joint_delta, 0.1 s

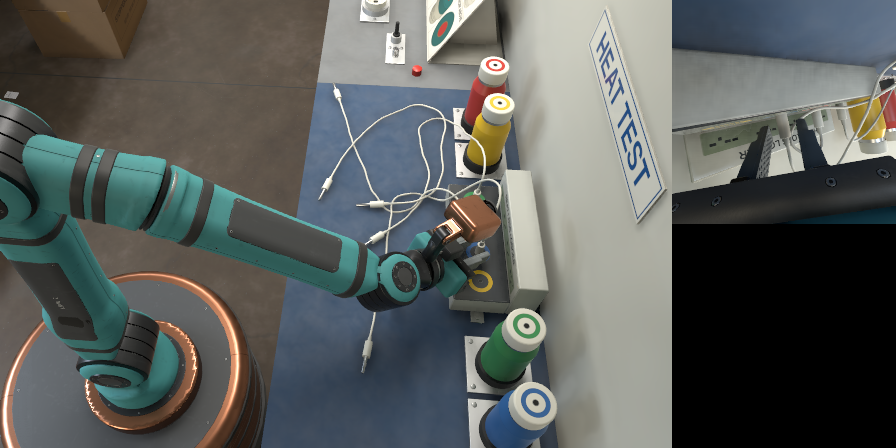R joints -7 1 124 101 32 -119, 746 199 68, 69 61 -40, -66 75 0, 30. Camera 581 -337 906, -9 55 -83, 99 15 -1

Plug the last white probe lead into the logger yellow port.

R517451515380553599500
